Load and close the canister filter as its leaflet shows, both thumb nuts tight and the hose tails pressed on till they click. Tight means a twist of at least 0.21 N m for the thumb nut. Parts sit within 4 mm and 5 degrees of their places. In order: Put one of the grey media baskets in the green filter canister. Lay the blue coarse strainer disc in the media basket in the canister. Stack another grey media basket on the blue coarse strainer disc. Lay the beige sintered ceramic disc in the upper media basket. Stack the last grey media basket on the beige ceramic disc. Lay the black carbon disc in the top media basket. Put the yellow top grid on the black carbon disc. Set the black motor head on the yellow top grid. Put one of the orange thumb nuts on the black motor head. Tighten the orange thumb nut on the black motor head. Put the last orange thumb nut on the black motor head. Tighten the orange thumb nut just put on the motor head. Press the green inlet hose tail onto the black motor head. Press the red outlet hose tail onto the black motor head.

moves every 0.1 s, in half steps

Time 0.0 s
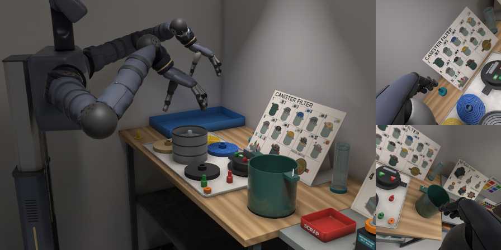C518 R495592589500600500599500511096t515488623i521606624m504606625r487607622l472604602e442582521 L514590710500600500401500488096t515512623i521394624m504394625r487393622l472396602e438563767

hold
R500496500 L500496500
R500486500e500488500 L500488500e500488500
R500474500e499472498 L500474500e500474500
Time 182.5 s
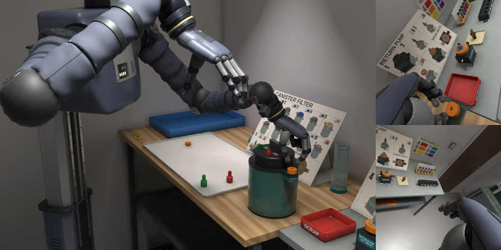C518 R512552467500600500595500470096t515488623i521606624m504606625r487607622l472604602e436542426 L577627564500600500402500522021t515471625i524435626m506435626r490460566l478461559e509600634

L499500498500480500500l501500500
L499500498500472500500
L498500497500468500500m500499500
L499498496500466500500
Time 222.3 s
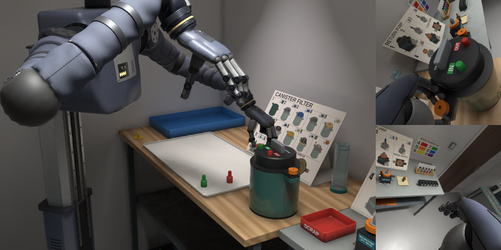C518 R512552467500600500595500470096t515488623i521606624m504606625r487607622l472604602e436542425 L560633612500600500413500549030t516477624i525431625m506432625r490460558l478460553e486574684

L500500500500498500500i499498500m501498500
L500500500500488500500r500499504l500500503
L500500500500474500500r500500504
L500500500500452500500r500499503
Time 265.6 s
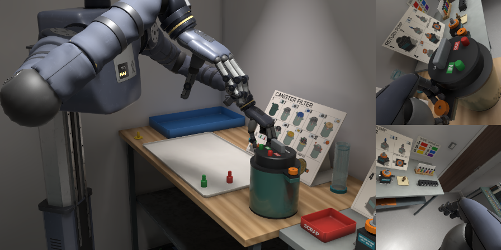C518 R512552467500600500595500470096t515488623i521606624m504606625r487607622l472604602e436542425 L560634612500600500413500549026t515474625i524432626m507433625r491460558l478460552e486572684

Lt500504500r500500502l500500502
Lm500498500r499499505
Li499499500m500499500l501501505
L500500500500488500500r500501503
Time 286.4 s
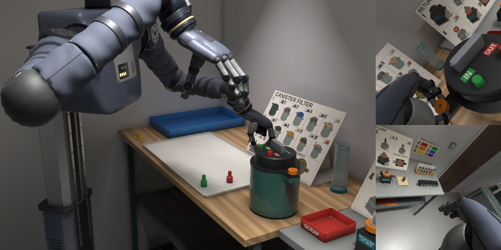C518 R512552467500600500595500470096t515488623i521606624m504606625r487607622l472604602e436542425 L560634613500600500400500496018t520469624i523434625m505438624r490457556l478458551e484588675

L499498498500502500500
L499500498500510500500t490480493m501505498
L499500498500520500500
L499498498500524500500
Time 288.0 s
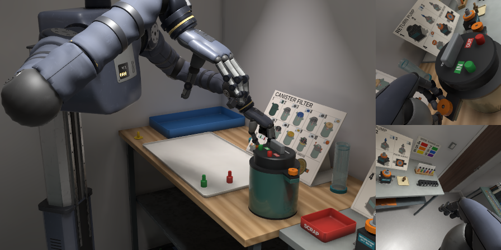C518 R512552467500600500595500470096t515488623i521606624m504606625r487607622l472604602e436542426 L560634613500600501405500531007t507463622i524437625m506444622r490457556l478458551e485578682

L496498495m500503499
L498498497500502500500t510482494i498514496m500503499
hold
hold
L500500497
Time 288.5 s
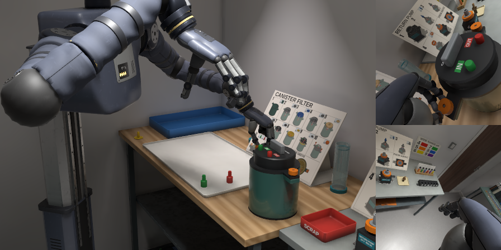C518 R512552467500600500595500470096t515488623i521606624m504606625r487607622l472604602e436542426 L560634613500600501405500532005t509462622i525437626m506447621r490457556l478458551e485577682

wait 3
Lt508483494i497515495m500501500
Lt508489497i497511497m500497502r500501501l501501501
L499498496t507504501i499500499m500488504r500500504l501502503
L498498494t506516502i500492500m500481504r500503507l500501505
Lt506517502i500490500m500483503r500501505l500501504
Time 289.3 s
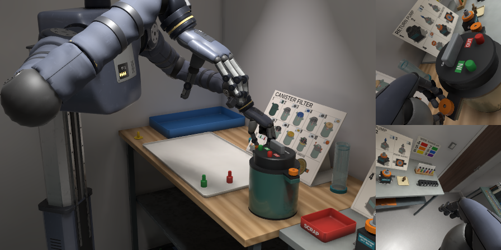C518 R512552467500600500595500470096t515488623i521606624m504606625r487607622l472604602e436542425 L560634613500600501405500532017t510468623i525435625m506436625r490458560l478460554e485577682

Lt506516501i499491500m500490501
L500500500t503508500r500500502l500500502
Lt500502500i499499500r500500502l500500502
Lt499499500r500500502
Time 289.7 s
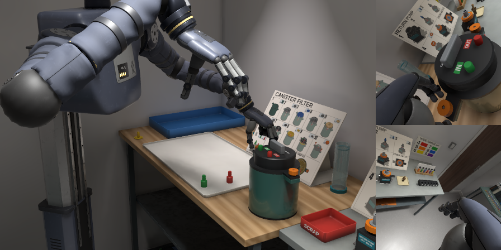C518 R512552466500600500595500470096t515488623i521606624m504606625r487607622l472604602e436542426 L560634612500600501405500532041t516482624i524426626m506426626r490459564l478460558e485578682

Lt499498500r500500502
L500498500l501500501
L500488500r500501501
L500472500t500498500i500504500m500503500l501501501
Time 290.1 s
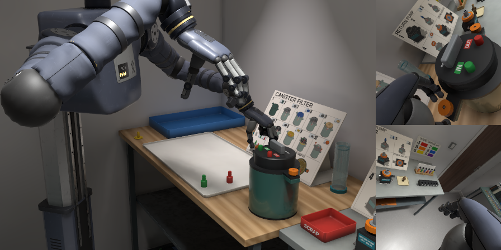C518 R512552467500600500595500470096t515488623i521606624m504606625r487607622l472604602e436542425 L560633612500600501405500532039t515480624i524426626m506426626r490459566l479460559e485577682

L494462502500498500500t500495500i500506500m500506500l500501501
L485456504499496498500
L467470510500492500500t500496501
L445490518498490501500t500497499i500503499m500502499
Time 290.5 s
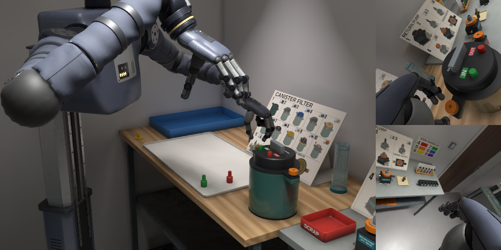C518 R512552467500600500595500470096t515488623i521606624m504606625r487607622l472604602e436542426 L556625613501600500404500529029t515476624i524432626m506432626r490460566l479461560e484571685

L426512523498486501500t500499500i500501500m501500500
L415528524500482500500
L412540524500478500500i500499500
L415548524501476502500
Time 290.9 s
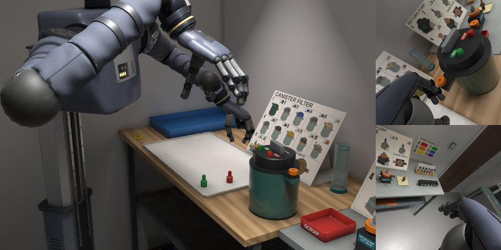C518 R512552467500600500595500470096t515488623i521606624m504606625r487607622l472604602e436542426 L539630618501600500401501516027t515475624i524433626m507432625r490460566l479461560e474565691

L417556524501476502500
L419560523500478500500
L425566521500478500500m499500500
L431568519500480500500e417536479
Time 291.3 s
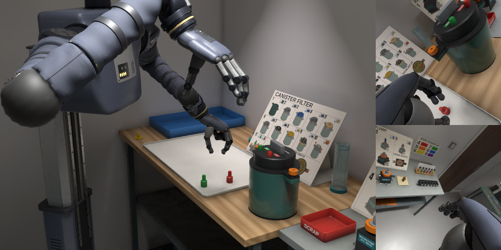C518 R512552467500600500595500470096t515488623i521606624m504606625r487607622l472604602e436542425 L521643623500600499400500499028t515475624i524432625m507432626r490460566l479461560e455572689

L444566516501484502500e433530479
L459562512501488502500e447528478
L477548506500492500500e467524480
L491532502500496500500
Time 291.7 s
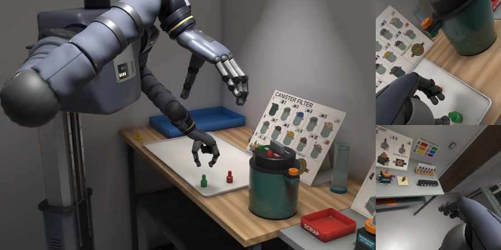C518 R512552467500600500595500470096t515488623i521606624m504606625r487607622l472604602e436543426 L512656625500600499401500489028t515475624i524432625m506432626r490460566l479461560e444578685

L498516501500498500500
L500504500
hold
hold
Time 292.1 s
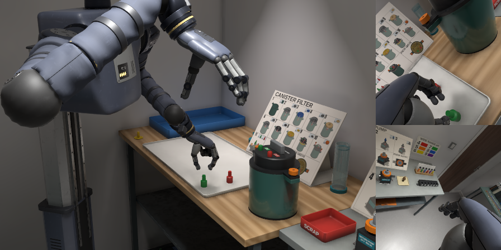C518 R512552467500600500595500470096t515488623i521606624m504606625r487607622l472604602e436543426 L512658625500600499401500488028t515475624i524432625m506432626r490460566l479461560e443579684

L500514503
L499528506
L499538506501498502500
L498542504t500495500i500504500m500505500
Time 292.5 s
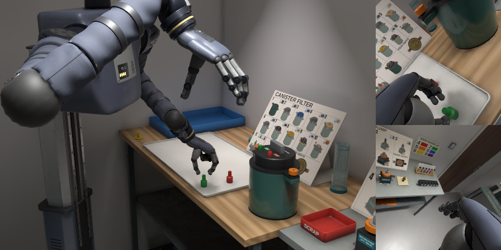C518 R512552467500600500595500470096t515488623i521606624m504606625r487607622l472604602e436543426 L511665626500600500401500487027t515475624i524433625m506432626r490460566l479461560e442582682

L498536501
L500526500t500495500i500505500m500506500
Lt500496500i500505500m500506500
Lt500496500i500505500m500506500
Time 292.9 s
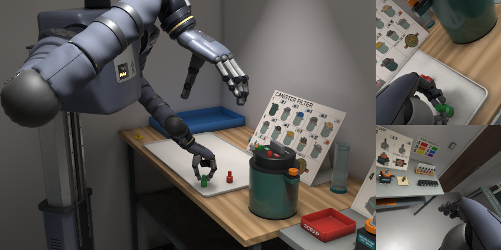C518 R512552467500600500595500470096t515488623i521606624m504606625r487607622l472604602e436543426 L511669626500600500401500487014t515468624i524439625m506440626r490460566l479461560e441585680

L500500500t500496500i500505500m500506500
Lt500495500i500505500m500506500
Lt499500500i500505500m500501499
Li500505500
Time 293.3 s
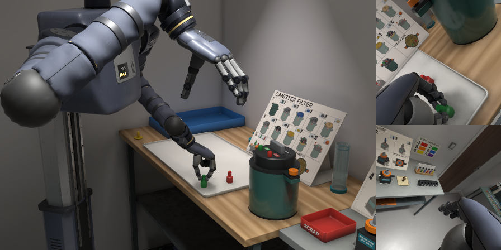C518 R512552467500600500595500470096t515488623i521606624m504606625r487607622l472604602e436543426 L511669626500600500401500487008t515467625i524445626m506443626r490460566l479461560e441585680

Lt500496499i500501500m500502499
Lt501491498i499501499m500505499r500500499l500500499
Lt502488497i499502498m500506498r500500497l501500497
Li499504499
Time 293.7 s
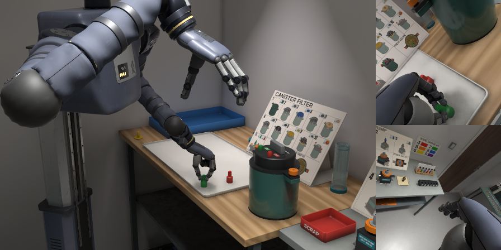C518 R512552467500600500595500470096t515488623i521606624m504606625r487607622l472604602e436543426 L511669626500600500401500487006t515466625i524445625m506444626r490460564l479461558e440585680

L498498501t501488496i499505498m500507497r500500497l501499497
L500486500t501487496i499506498r500500497
L503466500500502500500r500500497l500500498e512478519
L508442497500510500500m499507497r500500497l500500498e528462532
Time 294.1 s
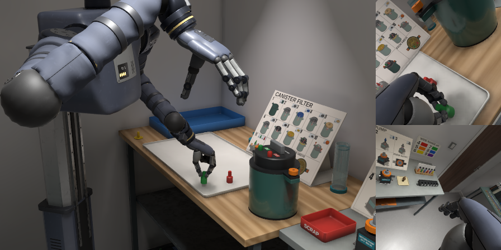C518 R512552467500600500595500470096t515488623i521606624m504606625r487607622l472604602e436543426 L511664626500600500401500489005t516465625i524445625m507444626r490460561l479460555e441583681

L516424488500518500500r500500497l500500498e544450539
L528416478500526500500e565446540
L542412469500532500500r500499498l500499498e585442537
L550416463500534500500e598444527
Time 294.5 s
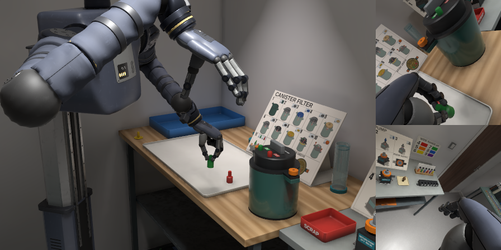C518 R512552467500600500595500470096t515488623i521606624m504606625r487607622l472604602e436543426 L519645621500600500400500510005t516465625i524445625m506445626r490460558l479459552e455571690

L553422461500536500500
L553428458498538501500r499499499l500499499
L552432456498536501500
L552436456499536498500
